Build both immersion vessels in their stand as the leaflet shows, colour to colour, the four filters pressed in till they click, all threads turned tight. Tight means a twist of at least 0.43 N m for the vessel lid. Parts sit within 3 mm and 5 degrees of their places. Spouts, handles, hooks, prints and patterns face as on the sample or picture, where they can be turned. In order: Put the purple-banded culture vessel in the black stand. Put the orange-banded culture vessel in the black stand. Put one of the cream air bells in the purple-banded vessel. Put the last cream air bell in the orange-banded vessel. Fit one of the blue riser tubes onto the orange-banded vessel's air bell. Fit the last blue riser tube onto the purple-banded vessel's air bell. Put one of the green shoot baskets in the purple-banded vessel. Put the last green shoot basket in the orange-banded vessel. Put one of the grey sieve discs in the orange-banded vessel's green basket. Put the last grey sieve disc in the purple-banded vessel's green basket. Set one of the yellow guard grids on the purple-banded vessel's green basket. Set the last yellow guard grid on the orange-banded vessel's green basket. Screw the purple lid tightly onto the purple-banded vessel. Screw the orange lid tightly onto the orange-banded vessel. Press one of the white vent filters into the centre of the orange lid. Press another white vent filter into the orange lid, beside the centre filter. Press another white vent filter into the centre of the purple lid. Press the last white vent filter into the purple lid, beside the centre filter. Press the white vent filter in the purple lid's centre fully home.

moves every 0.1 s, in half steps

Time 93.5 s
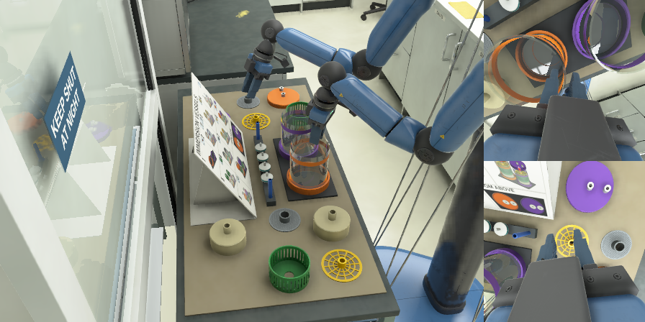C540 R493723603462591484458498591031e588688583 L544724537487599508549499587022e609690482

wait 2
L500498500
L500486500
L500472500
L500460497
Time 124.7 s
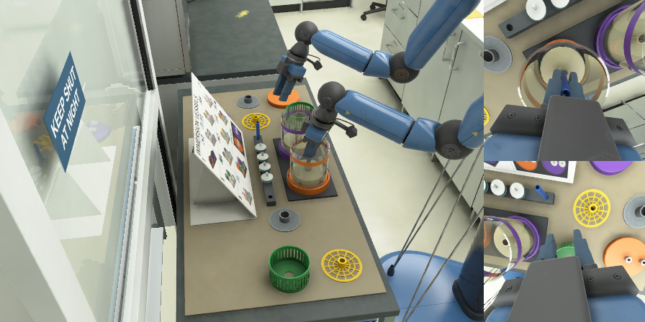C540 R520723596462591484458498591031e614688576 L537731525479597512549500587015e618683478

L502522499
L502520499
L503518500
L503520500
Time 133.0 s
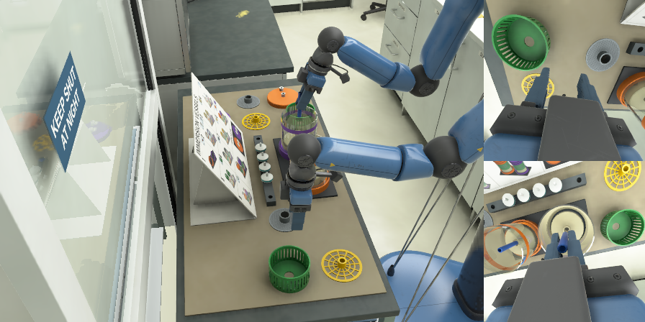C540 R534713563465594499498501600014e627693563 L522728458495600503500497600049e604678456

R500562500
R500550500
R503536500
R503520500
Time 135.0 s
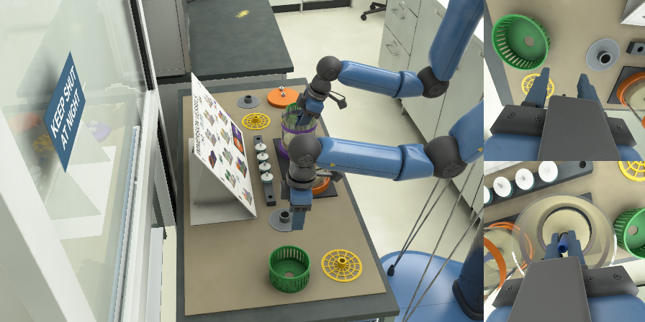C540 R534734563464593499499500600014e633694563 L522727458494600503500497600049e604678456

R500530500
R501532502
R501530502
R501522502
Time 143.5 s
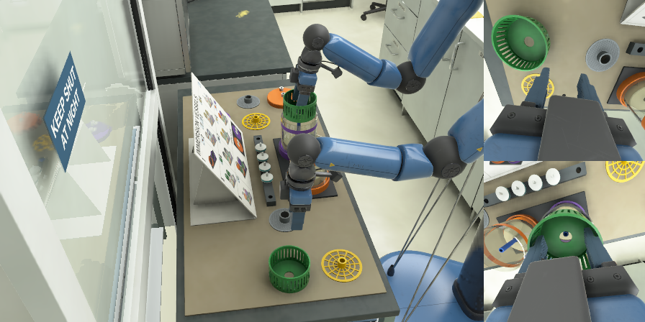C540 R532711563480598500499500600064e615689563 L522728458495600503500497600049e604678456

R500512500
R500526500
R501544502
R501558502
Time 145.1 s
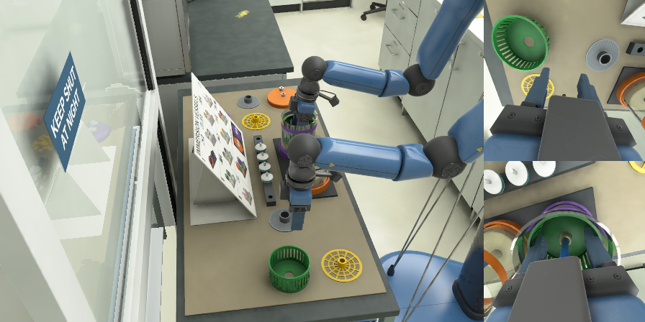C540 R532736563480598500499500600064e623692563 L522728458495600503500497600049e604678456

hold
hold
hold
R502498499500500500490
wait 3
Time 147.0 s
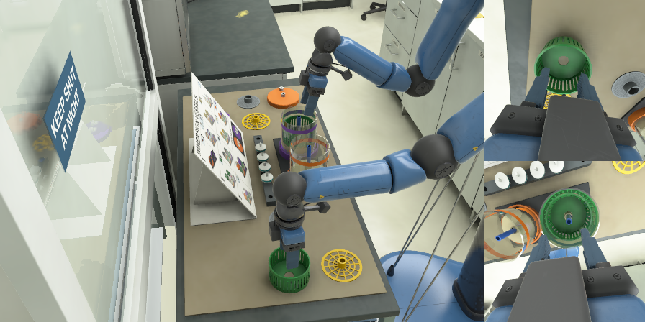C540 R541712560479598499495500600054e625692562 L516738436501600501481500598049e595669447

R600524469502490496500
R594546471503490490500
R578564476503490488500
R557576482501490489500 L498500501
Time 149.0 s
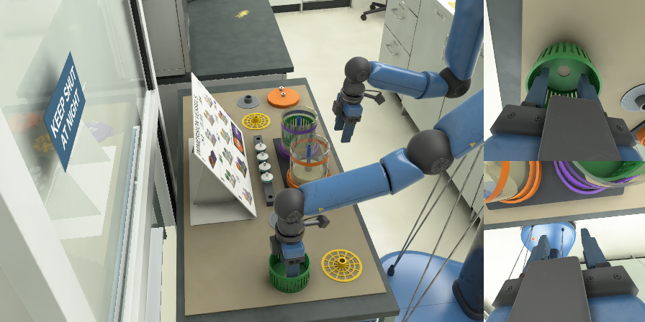C540 R567733551489599500483498598054e650695563 L516750436500600500481500598049e591666446

L501506502500500500518
hold
L500500500
hold
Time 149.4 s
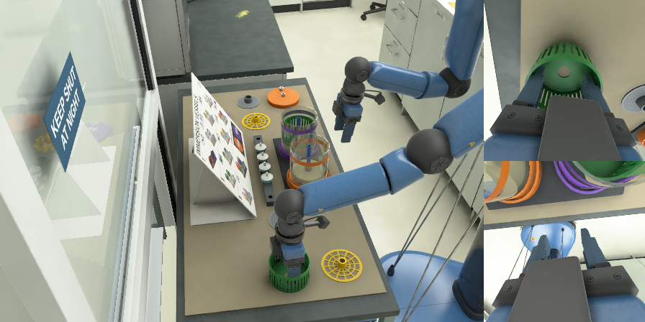C540 R567733551489599500483498598054e650695563 L516751436500600500482500598064e591665446

hold
hold
L500496500
L500486500
L499470506
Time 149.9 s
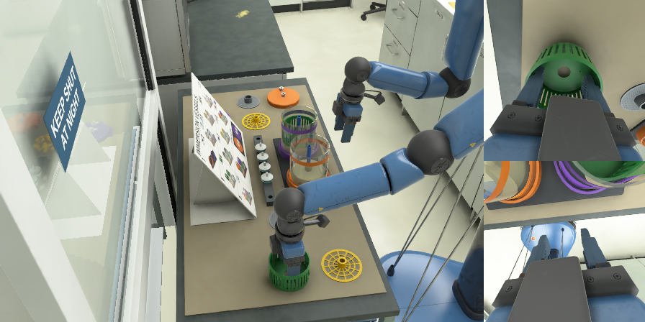C540 R567733551489599500483498598054e650695563 L516749436500600500481500598065e591666447

L499450524500506500500
L498434545500512500500
R501500502 L497428564500516500500
L497428577500520500500
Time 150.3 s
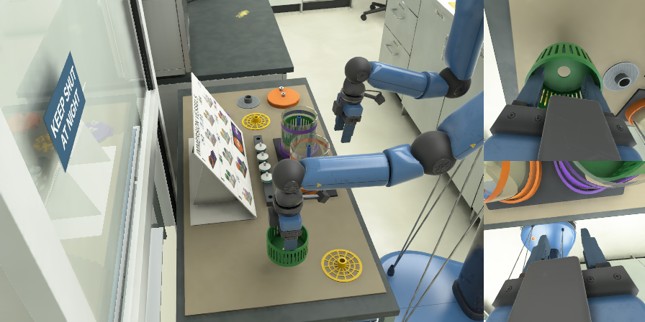C540 R567733551489599500483498598054e650695563 L515734447500600500491500600065e595670451

L502436583500520500500
L505440586500518500500
L507444589499518498500
L511448591500520500500
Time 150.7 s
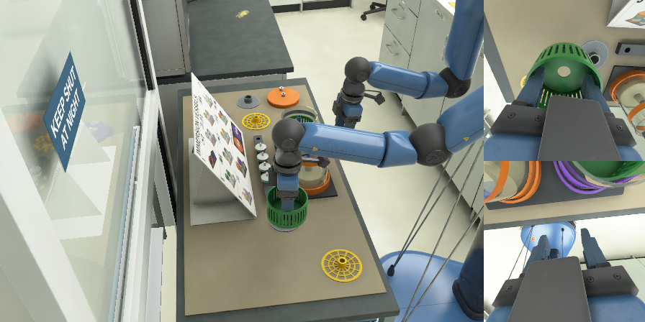C540 R567733551489599500483498598054e650695563 L517721467500600500506500600065e596671460

L515452596502520499500
L519458595502518499500
L522462595500518500500
L526468597500518500500
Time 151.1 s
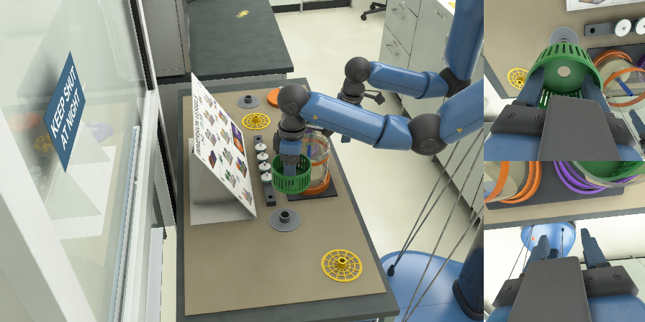C540 R567733551489599500483498598054e650695563 L522712488500600500521500598065e597671469

L530472599500520500500
L535478598500520500500
L539486597502520499500
L542494594502522499500
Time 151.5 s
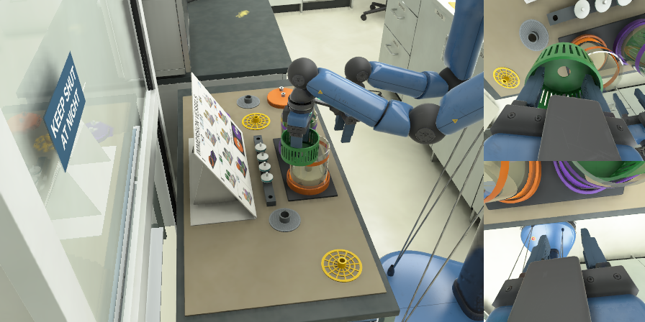C540 R567733551489599500483498598054e650695563 L530708510500600500536500593065e600671479

L542504584500522500500
L540512573500520500500
L529516549502514499500
L517516525502508499500
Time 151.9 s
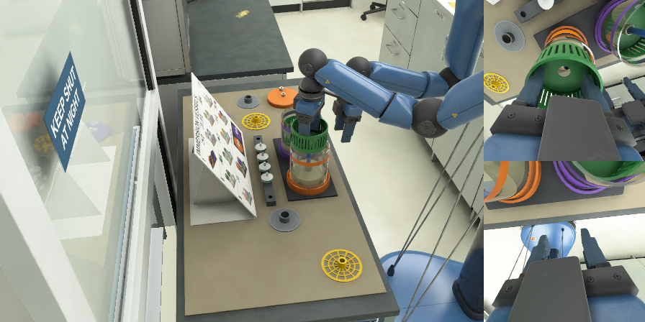C540 R567733552489599500483498598054e650695563 L537711524500600500548500588065e604672485

L506512508
hold
hold
hold
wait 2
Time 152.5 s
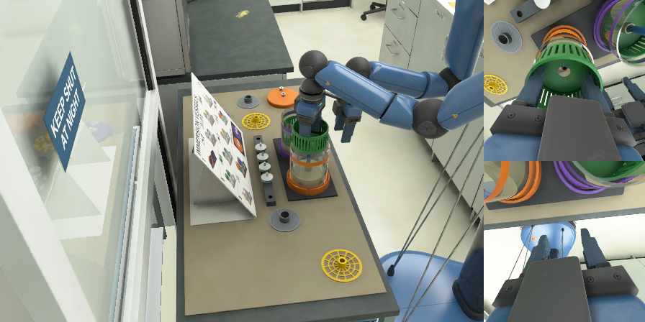C540 R567733551489599500483498598054e650695563 L538712524500600500548500588065e605672486

L502498499
L502496499
hold
hold
hold
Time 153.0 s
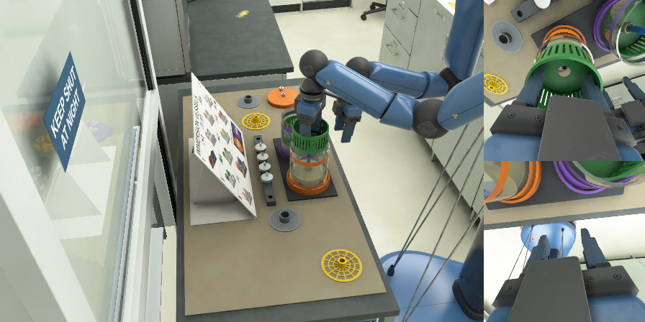C540 R567733551489599500483498598054e650695563 L538712524500600500548500588065e605672486

L501512502
L500528500
L500546500
L502558499
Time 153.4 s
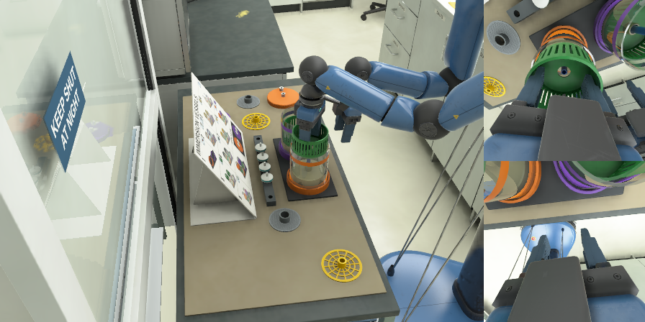C540 R567733551489599500483498598054e650695563 L538718524500600500548500588065e606673485

L502558499
L500550500
L500538500
L500526500
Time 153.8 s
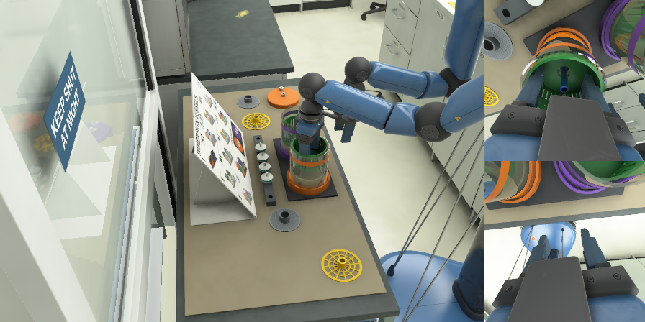C540 R567733551489599500483498598054e650695563 L538729524500600500548500588065e607674485

L500518500
L500514500
L502516499
L502520499
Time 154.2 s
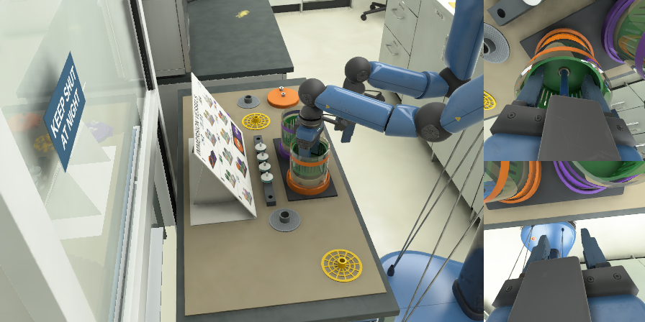C540 R567733551489599500483498598054e650695563 L538733524500600500548500588065e607674484

L502520499
L500514500
L500508500
L500504500
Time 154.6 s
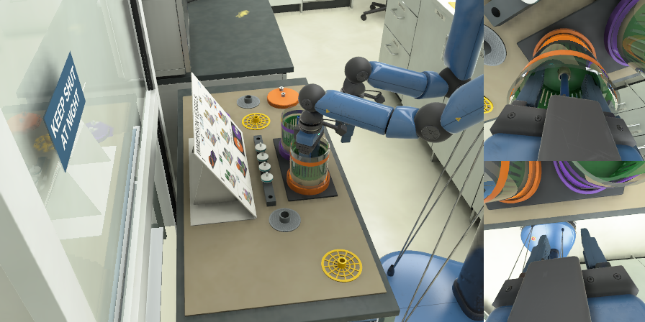C540 R567733551489599500483498598054e650695563 L538737524500600500548500588065e607674484

L500502500
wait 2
L500500500500500500490
L500500500500500500490
L500498500500500500490
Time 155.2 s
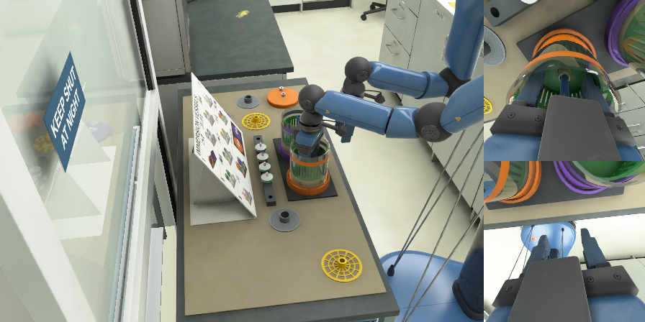C540 R567733551489599500483498598054e650695563 L538737524500600500548500588059e607674484

hold
hold
hold
L500494500
L500480500
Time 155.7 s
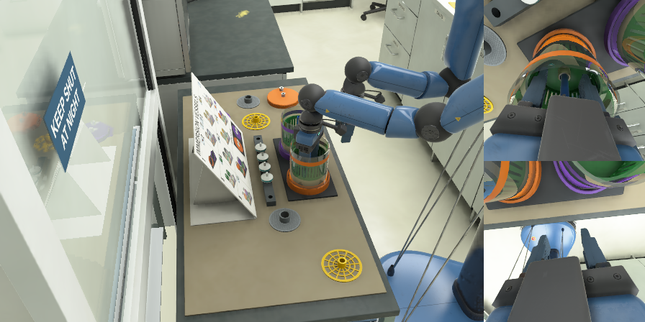C540 R567733551489599500483498598054e650695563 L538737524500600500548500588055e607674484

L501458502
L503436500
L502424499
L500422500
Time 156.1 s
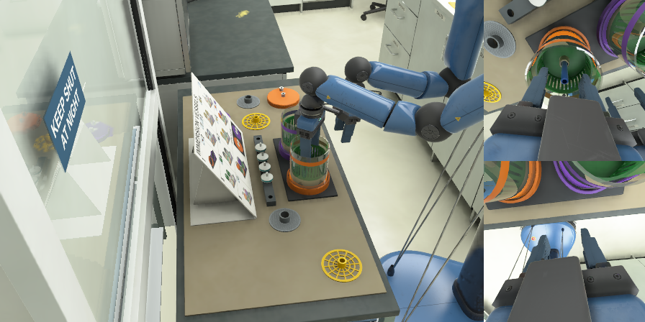C540 R567733551489599500483498598054e650695563 L538722524500600500548500588055e607674485

L493434488500498500500
L483452465498492501500
L470468440500488503500
L459482420501484504500
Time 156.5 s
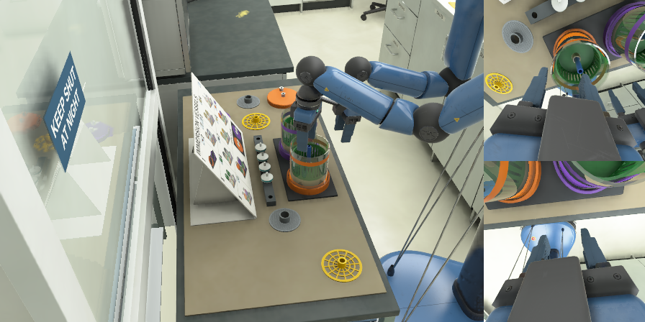C540 R567733552489599500483498598054e650695563 L533712515498600500542500591055e604673482

L454496407501482504500
L452510405501482504500
L456532412500484503500
L460552424500484503500
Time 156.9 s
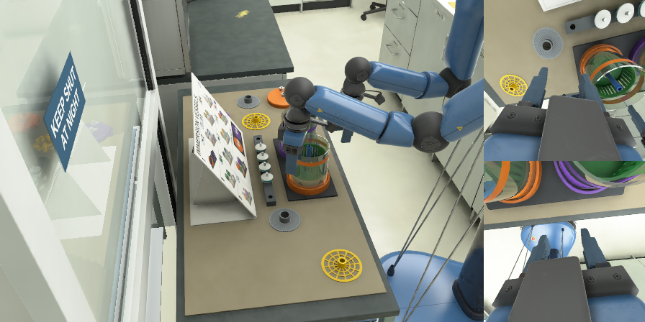C540 R567733551489599500483498598054e650695563 L522717495496600501530501595055e601673473

L466572438501484504500
L475586453501484504500
L486594470501486504500
L492592483501488504500
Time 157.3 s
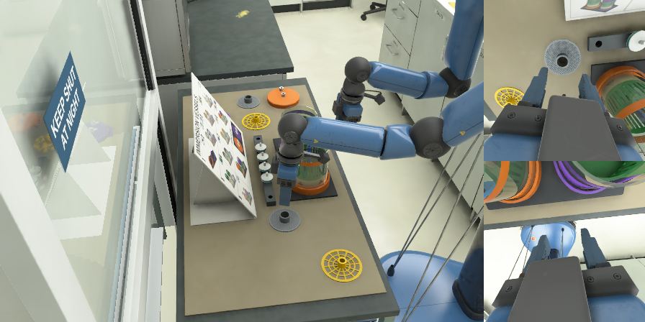C540 R567733551489599500483498598054e650695563 L517736485493600501519500598055e600673468

L497576492501492504500
L499552498
L500528503
L500508503500500500500
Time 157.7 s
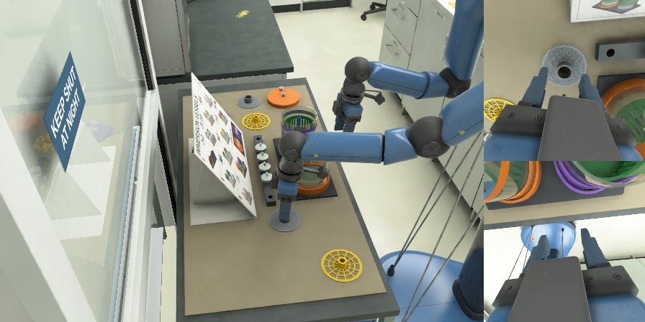C540 R567733551489599500483498598054e650695563 L517746485492600501516500599055e599673468

hold
L500500500
hold
hold
L500510500
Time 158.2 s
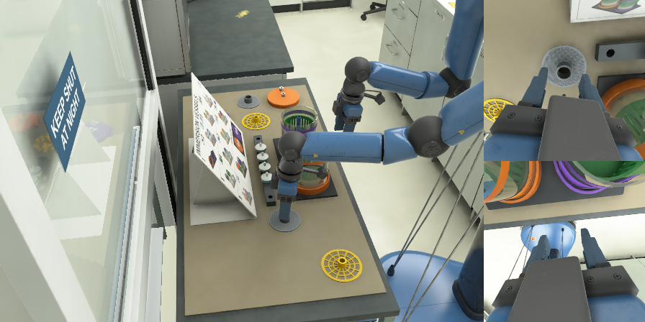C540 R567733551489599500483498598054e650695563 L517746485492600501516500599055e598672468

L501520502
L501524502
L500524500
L502518499
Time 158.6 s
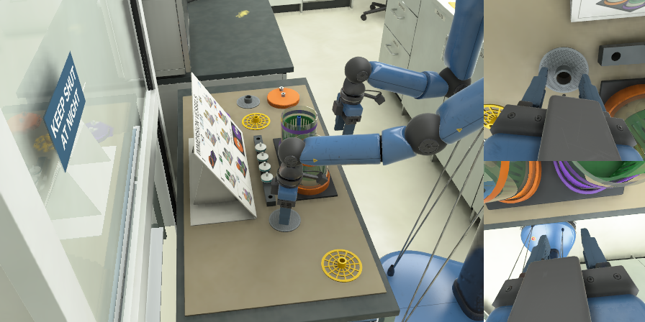C540 R567733551489599500483498598054e650695563 L517752485492600501516500599055e597671468

L500512500
L500510500
L500506500
hold
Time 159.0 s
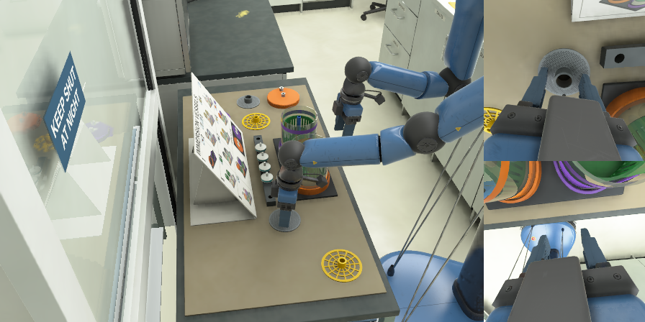C540 R567733551489599500483498598054e650695563 L517754485492600501516500599055e596670469

hold
L500500500500500500460
L500500500500500500460
L500498500500500500460
hold
L502500499500500500460
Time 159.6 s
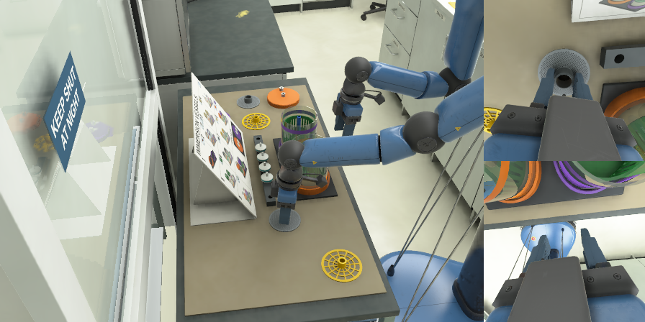C540 R567733551489599500483498598054e650695563 L517754485492600501516500599031e596670469

hold
L500498500
L500488500
L501472502
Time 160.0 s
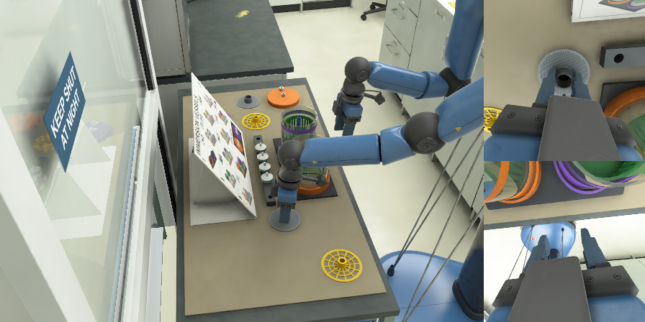C540 R567733551489599500483498598054e650695563 L517753485492600501516500599030e596670469

L504450502
L504426505500504500500
L506412511500508500500
L508404517500510500500
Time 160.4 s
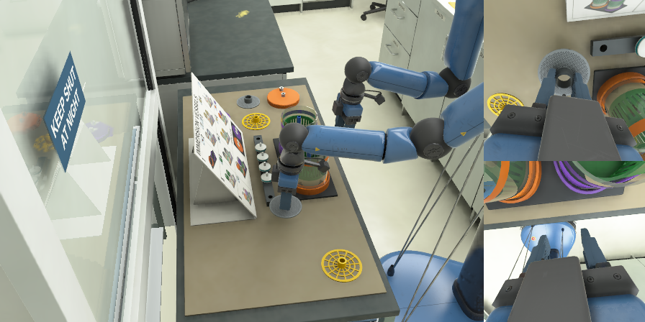C540 R567733551489599500483498598054e650695563 L518738486491600502519500598030e600674468

L513404526499510498500
L516408533499512498500
L523416545500514500500
L529426556502514499500
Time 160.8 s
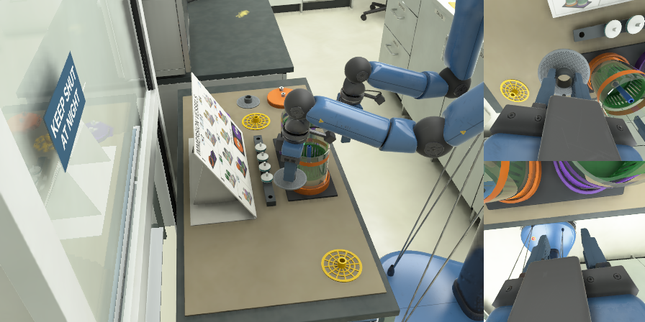C540 R567733551489599500483498598054e650695563 L521717493492600502528500596030e602675471

L535440569500514497500
L540456578499514498500
L542478584500514500500
L545500585500516500500
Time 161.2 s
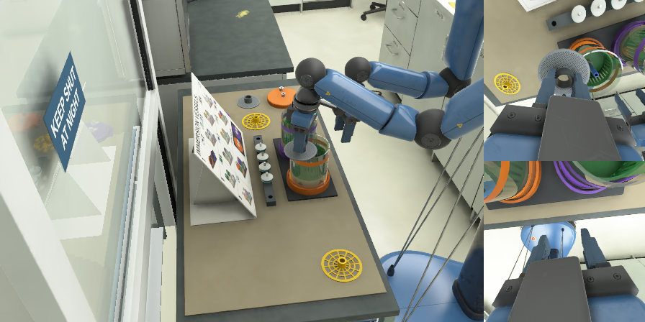C540 R567733551489599500483498598054e650695563 L530708510492600503538500592030e604674479

L540518576500516500500
L531530562502514499500
L520530538502510499500
L511524517500506500500
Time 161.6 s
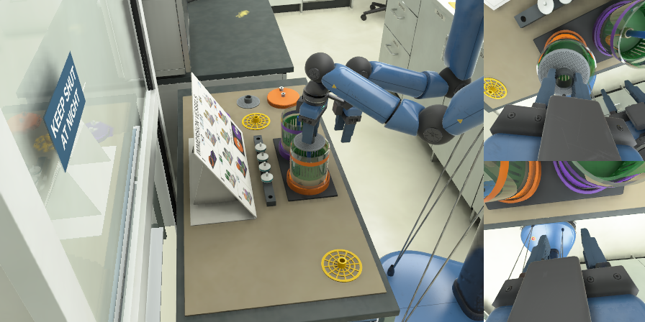C540 R567733552489599500483498598054e650695563 L537713524493600503548500588030e608676484

L502514506
hold
hold
hold
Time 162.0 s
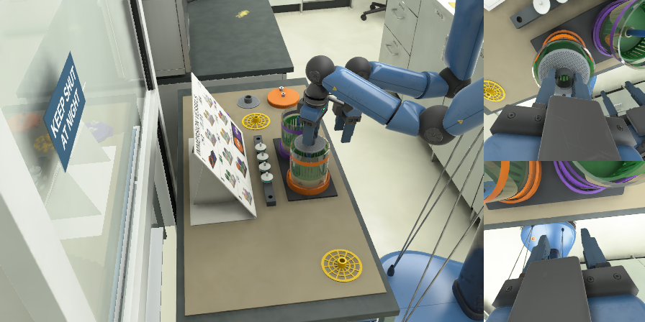C540 R567733551489599500483498598054e650695563 L538715524493600503549500587030e609676484

L500514500
L500528500
L502536499
L500538500501500502500
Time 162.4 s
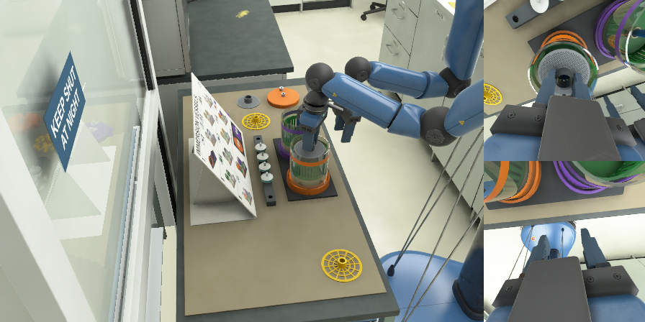C540 R567733551489599500483498598054e650695563 L538721524493600503549500587030e610677483

L500530500
L502522499
L502520499
L500522500
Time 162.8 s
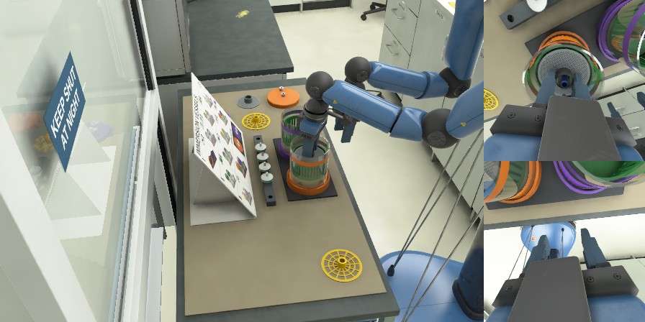C540 R567733551489599500483498598054e650695563 L538727524493600504549500587030e611678482

L500528500
L500532500
L500528500
L500520500
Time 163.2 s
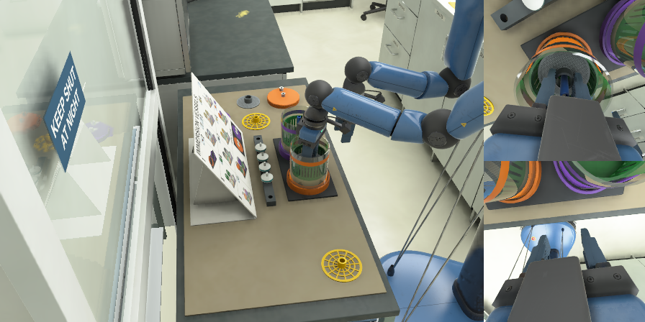C540 R567733551489599500483498598054e650695563 L538733524493600504549500587030e611678482

L500518500
L500518500
L500518500
L500518500
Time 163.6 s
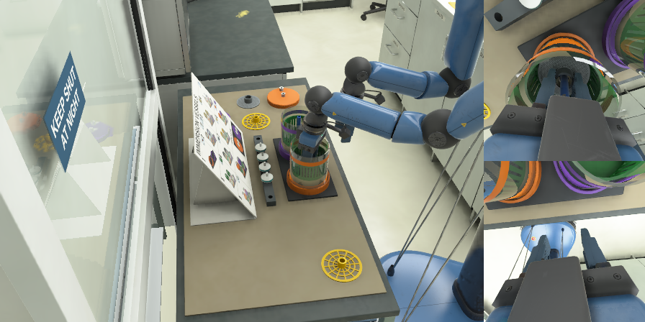C540 R567733551489599500483498598054e650695563 L538738524493600504549500587030e611678482

L500512500
L500506500
hold
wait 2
L500500500500500500514
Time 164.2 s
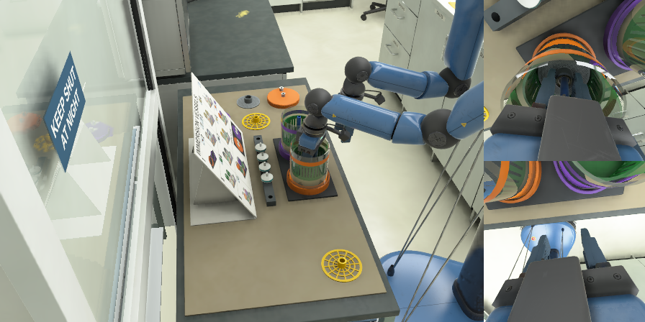C540 R567733551489599500483498598054e650695563 L537739524493600504549500587030e611678482

hold
hold
hold
hold
hold
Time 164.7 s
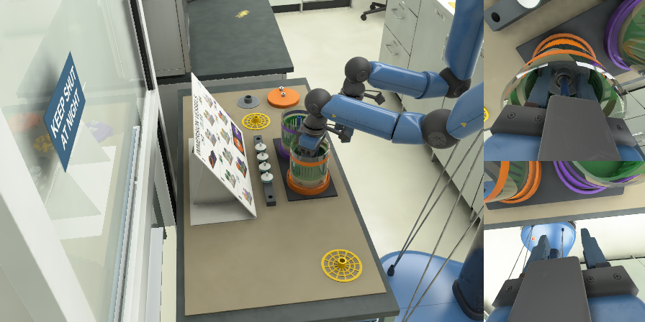C540 R567733551489599500483498598054e650695563 L537739524493600504549500587044e611678482

L503492500
L503478500
L500458500
L500436500
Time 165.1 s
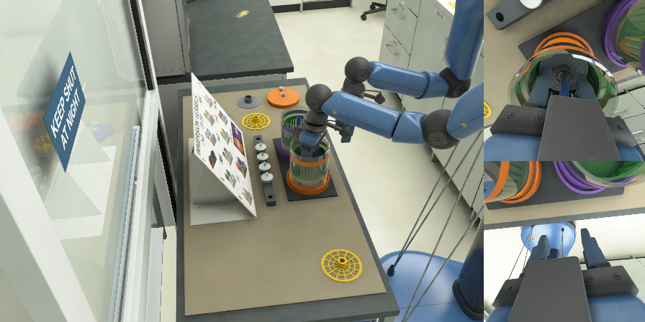C540 R567733551489599500483498598054e650695563 L538736524493600504549500587044e611678482

L500422500
L500420500
L502432496
L506454488500498500500
